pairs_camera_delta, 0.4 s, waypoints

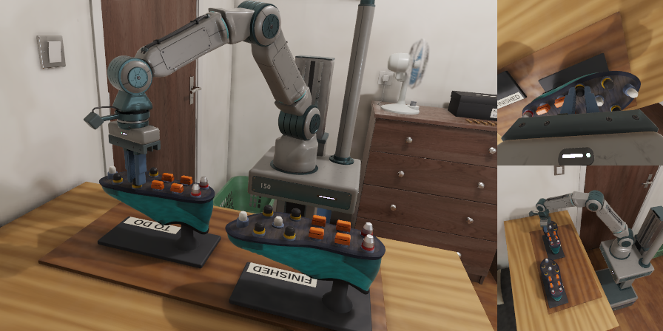R -249 27 790, -6 93 36, -83 -24 50, 16. Base. Camera 1334, 6 -93 -36

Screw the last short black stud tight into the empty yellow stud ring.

position x=+1 y=+0 z=+0 rotation rx=-2.9 ry=+51.9 rz=+20.0 grip=-16 | base forward=+0 left=+0 turn_left=+0.0
